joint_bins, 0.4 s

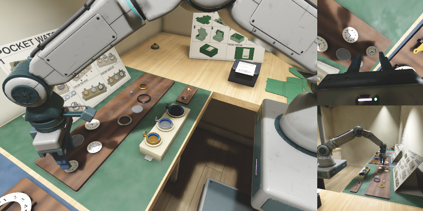R joints -20 57 15 69 -15 56 3, 629 304 58, 0 1 -100, -55 83 1, 48. Torso joints 576. Base. Camera 300 467 468, 31 -71 -64, -91 -41 2

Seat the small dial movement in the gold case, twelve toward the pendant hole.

127 131 127 128 128 125 129 110 128 128 128 128
